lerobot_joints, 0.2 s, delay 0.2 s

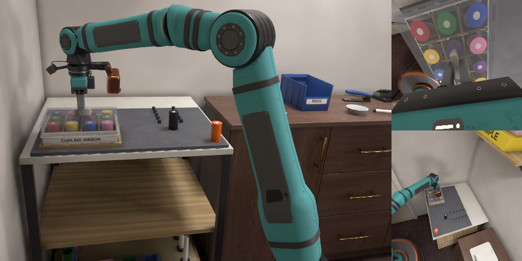R joints -28 17 85 0 78 133, 730 361 102, 0 0 -100, 97 -25 0, 13. Camera -419 592 481, 81 -47 -35, -48 -88 6
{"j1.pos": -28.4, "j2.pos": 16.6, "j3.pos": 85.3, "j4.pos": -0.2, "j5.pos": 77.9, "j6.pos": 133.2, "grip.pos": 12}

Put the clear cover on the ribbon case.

{"j1.pos": -28.4, "j2.pos": 16.4, "j3.pos": 85.1, "j4.pos": -0.1, "j5.pos": 78.4, "j6.pos": 133.3, "grip.pos": 37}
